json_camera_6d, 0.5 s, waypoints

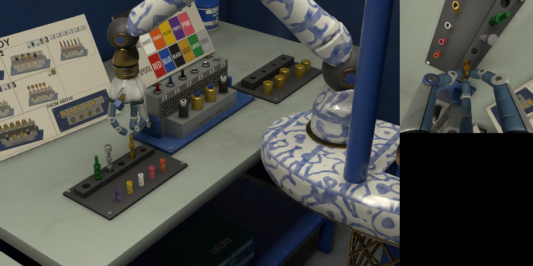R -171 -12 1625, 1 85 52, -79 -31 53, 18, tips 0 -17 146, 15 9 146, -15 8 146. Base. Camera 938, -1 -86 -52
{"arm": {"position": [-0.171, -0.012, 1.625], "rotation": [-0.618, 0.416, -0.667, -0.786, -0.312, 0.534], "gripper": 0.018, "thumb": [0.000, -0.017, 0.146], "index": [0.015, 0.009, 0.146], "middle": [-0.015, 0.008, 0.146]}, "base": [0.000, 0.000, 0.000]}

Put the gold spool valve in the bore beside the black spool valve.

{"arm": {"position": [-0.171, 0.005, 1.636], "rotation": [-0.618, 0.413, -0.669, -0.786, -0.310, 0.535], "gripper": 0.013, "thumb": [0.000, -0.014, 0.146], "index": [0.012, 0.007, 0.146], "middle": [-0.012, 0.007, 0.146]}, "base": [0.000, 0.000, 0.000]}
